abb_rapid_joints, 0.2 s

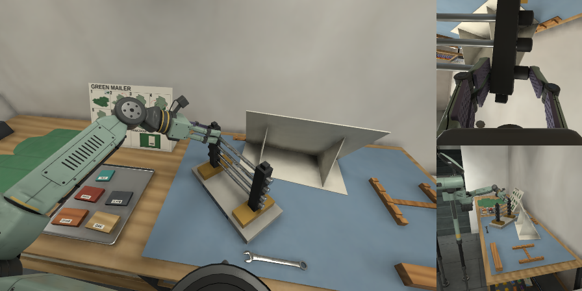R joints -89 92 75 114 43 55 40, 691 47 229, 40 -77 -49, 86 50 -8, 57. Torso joints 604. Base. Camera 240 3 562, 75 3 -66, 3 -100 0
MoveAbsJ [-89.5,92.1,74.8,114.4,42.8,55.1,39.6], vmax, fine, tool0;
g_MoveTo 57.4;
Set_torso [604.3];
Set_base [0.0,0.0,0.0];

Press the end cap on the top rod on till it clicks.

MoveAbsJ [-89.9,92.2,74.4,114.6,42.9,55.4,39.8], vmax, fine, tool0;
g_MoveTo 74.7;
